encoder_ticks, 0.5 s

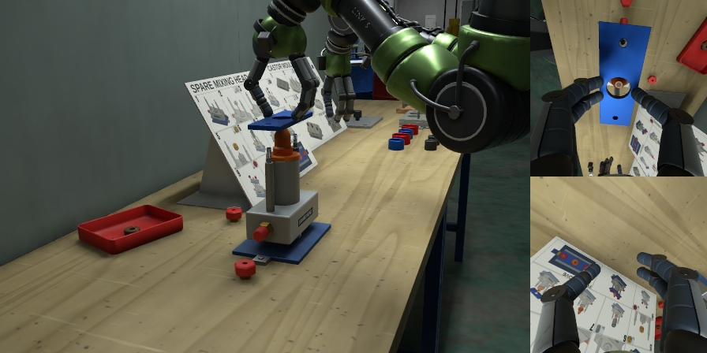R joints -9 18 96 -25 -82 -144, 615 -184 173, 0 0 -100, -86 52 0, 51, tips 0 -35 146, 12 33 147, -12 33 147. L joints -11 3 127 -18 -95 -158, 483 173 235, -2 -1 -100, 95 31 -2, 38, tips 0 26 143, 12 -29 146, -12 -29 146. Torso joints 719. Base. Camera -89 862 365, 64 -72 -26, -75 -66 -3
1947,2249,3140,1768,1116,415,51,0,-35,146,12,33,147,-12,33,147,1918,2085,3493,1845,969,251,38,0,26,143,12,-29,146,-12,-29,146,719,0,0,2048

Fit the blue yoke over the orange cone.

1947,2249,3140,1768,1116,415,51,0,-35,146,12,34,147,-12,33,147,1919,2046,3449,1846,1047,276,22,0,-3,130,12,-3,138,-12,-3,137,719,0,0,2048
